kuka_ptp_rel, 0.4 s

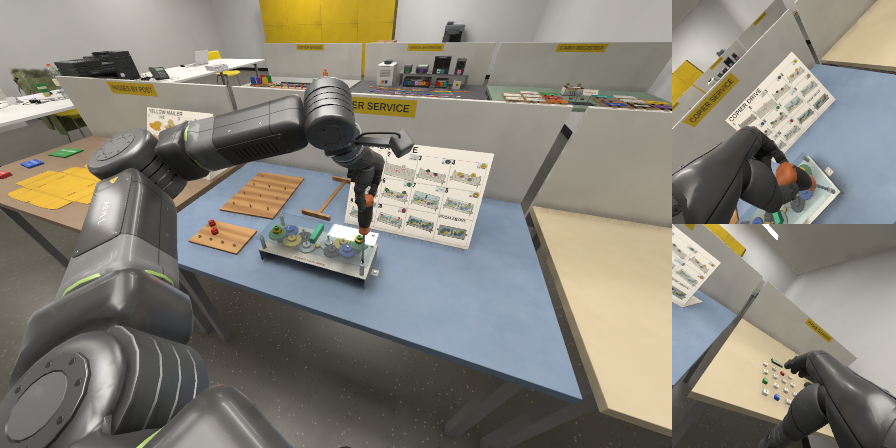R joints -31 64 47 131 58 -53 23, 406 -413 222, 42 2 -91, 91 4 42, 96, tips 15 -12 123, 21 106 124, 4 106 125, -13 107 122, -28 104 102. L joints 108 64 -86 118 74 -83 58, 462 265 290, -1 0 -100, -100 -7 1, 12, tips 16 -26 124, 16 -61 125, 7 -45 62, -11 -43 56, -22 -42 51. Torso joints 288. Base. Head 37 38. Camera 81 50 589, 60 48 -64, 60 -80 -3

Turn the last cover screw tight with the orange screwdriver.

R: PTP_REL {A1 -0.13, A2 -0.16, A3 -0.46, A4 -0.18, A5 -0.30, A6 0.41, A7 -0.10}
L: PTP_REL {A1 -6.19, A2 1.70, A3 4.92, A4 -12.40, A5 26.32, A6 10.29, A7 -57.17}
L: GRIP(0.0)
SET_torso({t1 2.3})
